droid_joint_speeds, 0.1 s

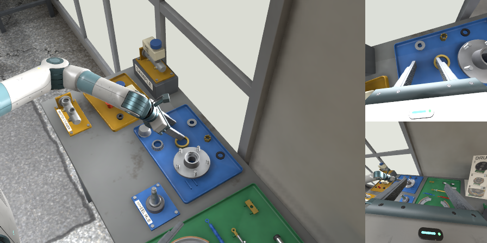R joints 23 52 34 140 -94 94 37, 485 -371 351, 79 44 -43, 30 -89 -35, 128. L joints 65 37 -75 103 -139 75 60, 731 173 26, 57 -5 -82, -10 -100 0, 68. Torso joints 696. Camera 301 -598 1130, 33 55 -77, 87 -50 1

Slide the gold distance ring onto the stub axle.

[0.00, 0.00, 0.00, 0.00, 0.00, 0.00, 0.00, 0.00, 0.00, 0.00, 0.00, 0.00, 0.00, 0.00, 0.00, 0.47, 0.000]
